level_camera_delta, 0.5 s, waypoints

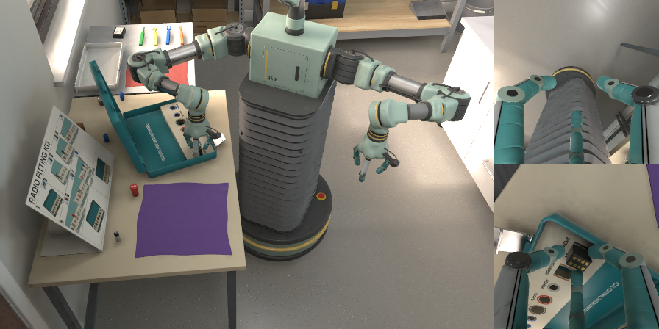R -163 1212 1209, -3 100 0, -90 -2 -44, 38, tips 0 -27 146, 22 14 146, -24 14 146. L 402 1085 993, 0 100 0, -49 0 -87, 64, tips 0 40 147, 34 -20 147, -34 -20 147. Base. Camera 1259, 1 73 68, 100 -2 0

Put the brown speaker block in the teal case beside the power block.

R482456519499523501502t500500500i502501500m500500500 L500500500500500500501t500500500i500500500m500500500 B500500500
